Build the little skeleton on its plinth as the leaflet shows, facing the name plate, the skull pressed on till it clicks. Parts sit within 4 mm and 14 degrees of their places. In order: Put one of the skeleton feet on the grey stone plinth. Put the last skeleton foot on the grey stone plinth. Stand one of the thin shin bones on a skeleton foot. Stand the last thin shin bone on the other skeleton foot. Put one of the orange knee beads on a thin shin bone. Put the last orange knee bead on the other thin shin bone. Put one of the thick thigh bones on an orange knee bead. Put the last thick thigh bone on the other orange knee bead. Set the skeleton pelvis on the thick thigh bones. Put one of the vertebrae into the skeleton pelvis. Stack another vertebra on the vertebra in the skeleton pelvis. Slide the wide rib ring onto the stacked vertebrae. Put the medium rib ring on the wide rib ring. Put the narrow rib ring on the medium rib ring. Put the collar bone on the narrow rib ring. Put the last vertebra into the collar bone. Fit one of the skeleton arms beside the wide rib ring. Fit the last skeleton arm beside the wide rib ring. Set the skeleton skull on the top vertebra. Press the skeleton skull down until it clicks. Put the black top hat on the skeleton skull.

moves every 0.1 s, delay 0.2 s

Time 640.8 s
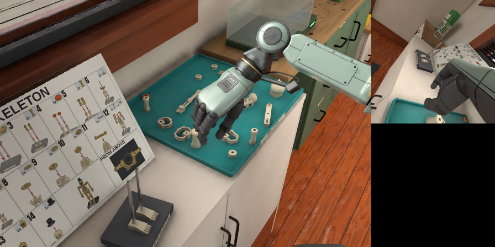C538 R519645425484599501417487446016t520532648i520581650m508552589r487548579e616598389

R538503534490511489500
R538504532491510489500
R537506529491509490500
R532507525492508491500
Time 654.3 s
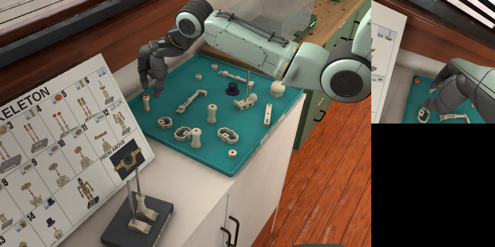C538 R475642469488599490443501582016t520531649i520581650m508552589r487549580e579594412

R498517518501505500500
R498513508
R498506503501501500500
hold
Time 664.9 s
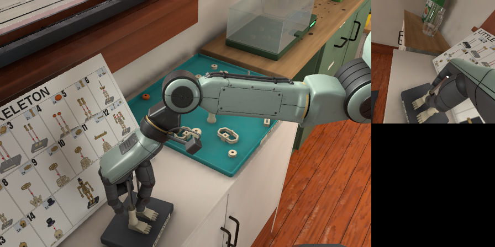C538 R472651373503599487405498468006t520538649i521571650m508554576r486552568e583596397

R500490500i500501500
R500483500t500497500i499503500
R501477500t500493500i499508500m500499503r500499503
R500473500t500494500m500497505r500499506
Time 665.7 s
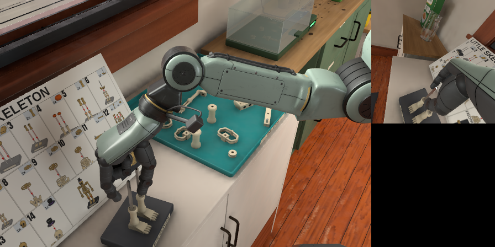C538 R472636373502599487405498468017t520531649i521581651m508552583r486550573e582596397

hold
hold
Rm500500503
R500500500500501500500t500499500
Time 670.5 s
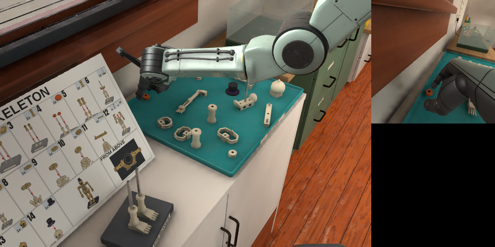C538 R468659491457587524549500587020t520529649i520583650m508553589r487548579e556583418

R500510513
R500513511
R501513507
R500509502
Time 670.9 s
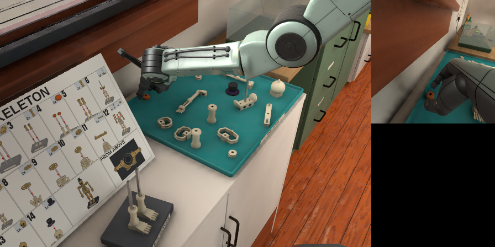C538 R468664496458587524549500587020t520529649i520583650m508553589r487548579e552579422

hold
R500501499
hold
hold
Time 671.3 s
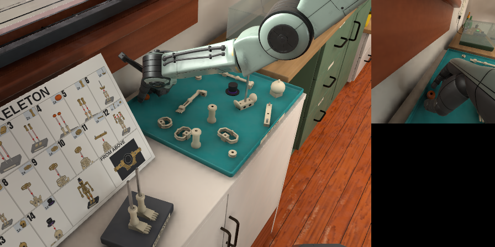C538 R468666496457587524549500587019t520529649i520583650m508553589r487548579e550577423

Rt500503500i500499500
Rt499506500i500496500
hold
R501500500500500499500t499505500i500496500
Rt500505500i501496500
Rt500505500i501496501
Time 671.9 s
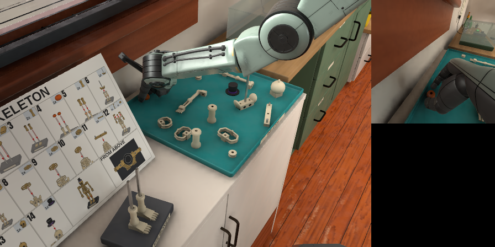C538 R469666496458588524549500587013t520534649i520579650m508553589r487548579e550577423

Rt499505499i500496500
Rt499501500i499499500
Rt500505498i500496498m500500499r500500499
Rt500506498i501494498m501500496r500500497
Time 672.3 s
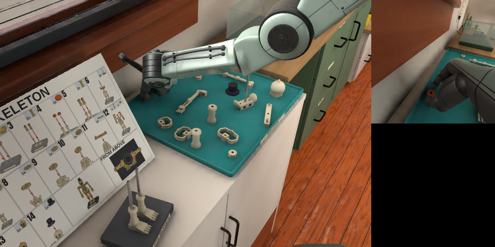C538 R469666496458588524549500587008t520537649i521577651m508553589r487548579e550577423

R500500500t500504499i501496499r500500496
R499495501t500504499m500500496
R499490501m500500496r500501497
R500485500i500496499
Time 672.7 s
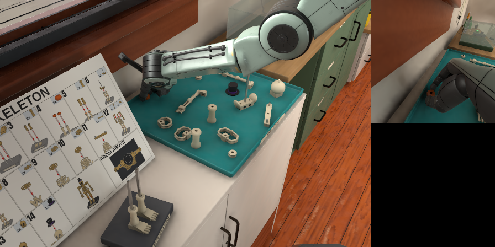C538 R469666496458588524549500587008t520538649i521577650m508553585r487548576e550578423

R500482500
R500485500
R500490500r500501499
R500496500
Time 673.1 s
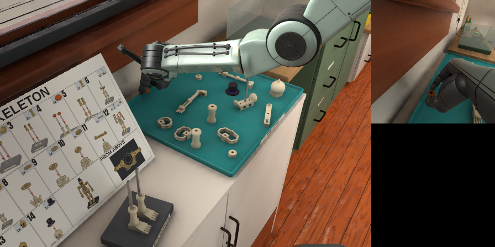C538 R469659496458588524549500587008t520538649i521577650m508553582r487549574e554581421

Rr500500499
hold
hold
R501493496500497500500
R501487491500494500500
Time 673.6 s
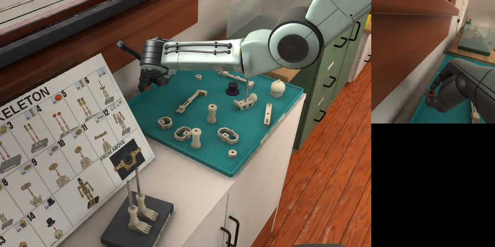C538 R469658496458588524549500587008t520538649i521577650m508553582r487550573e554581421

R502483483500492500500
R503480474500489500500t500505499i501494499m500500499
R504479466500486501500t500506499m500500498r500501499
R505480461500485501500t500508498i501492498m500500497r500501498
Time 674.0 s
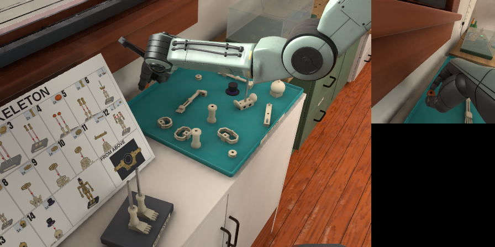C538 R469650489456588518538500593008t520538649i521576650m508553582r487550573e564588415

R505480456500484500500t500509498i501492498m500500497r500501497
R505480453500482500500t501509498i501491498m500500497r500501497
R505481451500482500500m500501497r500501497
R505482451500482500500
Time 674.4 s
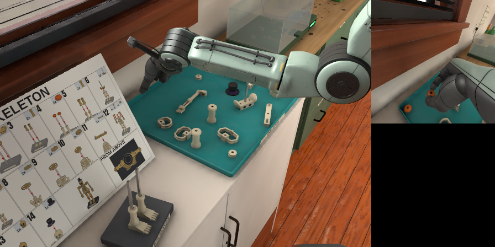C538 R472641469452588507514500599007t519538649i521576650m508553579r486551570e580595406

R505483451500482500500m500501498
R505484450500481500500
R505485450499481500500
R505486449499482500500
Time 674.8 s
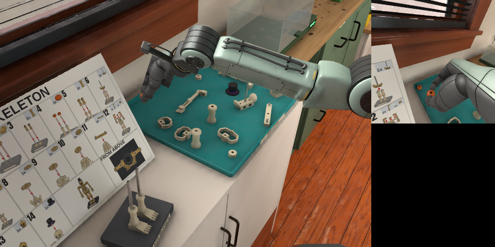C538 R474633447453588495487498599008t520538649i521576650m508554576r486552568e592598400

R505486449499482500500
R504487449499481500500
R504488449499481500500
R504489449499482500500
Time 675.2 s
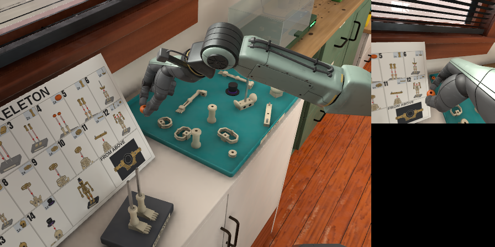C538 R477627424456588482460499592008t520538649i521576650m508554576r486552568e601598398

R504490449499482500500
R504492449499482500500
R504495454499484500500
R503498461499486500500
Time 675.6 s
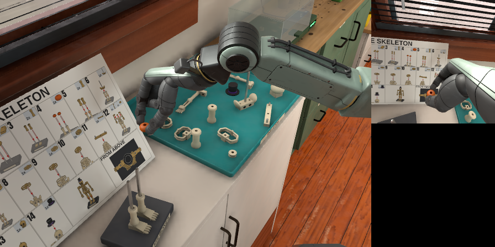C538 R479622401462588471437499578008t520538649i521576650m508554576r486552568e606599397

R502503471499489500500
R501506482499493500500
R500506491499496500500t501508498i501492497
Rt501505499i501495498
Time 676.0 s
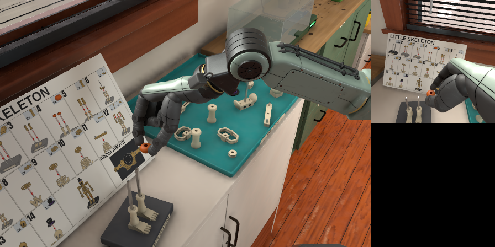C538 R481623387467588465426499567008t520538649i521576650m508554576r486552568e607599397

Rt500504499i500496499m500499502r500499502
Rm500499504r500499503
Rt500504499m500499505r500499503
R497500497r500499503
